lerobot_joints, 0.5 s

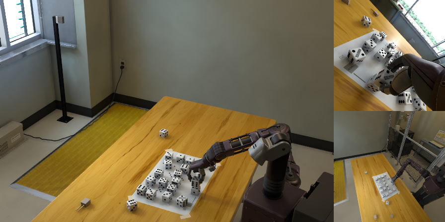R joints 105 66 -122 112 63 -41 44, 503 -247 77, 0 -1 -100, 96 27 -1, 33, tips 13 15 104, 20 60 105, 5 60 106, -8 35 47, -18 35 43. Torso joints 606. Base. Camera -345 1080 1261, 54 -70 -47, -78 -62 2
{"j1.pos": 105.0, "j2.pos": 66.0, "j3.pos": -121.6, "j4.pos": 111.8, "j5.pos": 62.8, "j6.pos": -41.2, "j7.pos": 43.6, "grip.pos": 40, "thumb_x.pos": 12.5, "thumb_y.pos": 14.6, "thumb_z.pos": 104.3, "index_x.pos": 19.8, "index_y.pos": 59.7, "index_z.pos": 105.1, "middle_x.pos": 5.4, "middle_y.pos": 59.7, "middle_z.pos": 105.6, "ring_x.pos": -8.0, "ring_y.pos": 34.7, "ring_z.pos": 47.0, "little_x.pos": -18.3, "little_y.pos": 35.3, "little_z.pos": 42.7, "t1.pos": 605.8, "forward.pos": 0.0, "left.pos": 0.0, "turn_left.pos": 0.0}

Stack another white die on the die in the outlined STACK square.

{"j1.pos": 103.2, "j2.pos": 65.6, "j3.pos": -121.4, "j4.pos": 111.6, "j5.pos": 60.4, "j6.pos": -40.8, "j7.pos": 46.2, "grip.pos": 22, "thumb_x.pos": 14.5, "thumb_y.pos": 30.6, "thumb_z.pos": 101.2, "index_x.pos": 19.5, "index_y.pos": 53.0, "index_z.pos": 104.1, "middle_x.pos": 4.6, "middle_y.pos": 51.7, "middle_z.pos": 103.4, "ring_x.pos": -8.5, "ring_y.pos": 35.4, "ring_z.pos": 46.9, "little_x.pos": -18.1, "little_y.pos": 35.3, "little_z.pos": 42.6, "t1.pos": 605.9, "forward.pos": 0.0, "left.pos": 0.0, "turn_left.pos": 0.0}
